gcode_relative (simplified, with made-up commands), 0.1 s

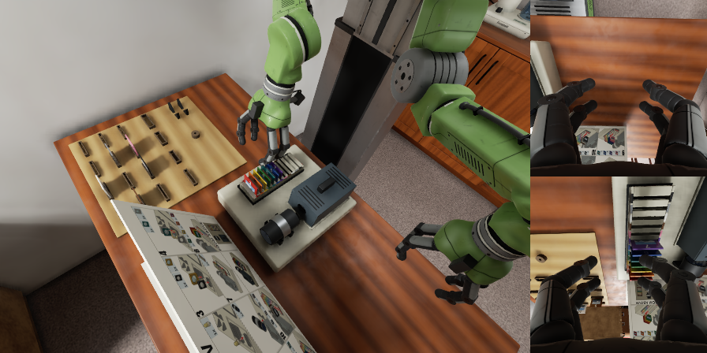R 335 32 139, 24 1 -97, -1 100 0, 58, tips 19 -37 147, 18 37 147, -18 37 147, -18 -37 146. L 258 444 151, 0 0 -100, 0 100 0, 67, tips 18 41 146, 18 -41 146, -18 -41 146, -18 41 146. Base. Camera 600 329 623, -39 -39 -83, -78 62 8

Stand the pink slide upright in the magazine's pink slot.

T1 G91 G1 X14.6 Y-18.8 Z-1.5 A-0.2 B0.9 C0.0 S58.7
T2 G91 G1 X0.0 Y0.0 Z0.0 A0.0 B0.0 C0.0 S67.0
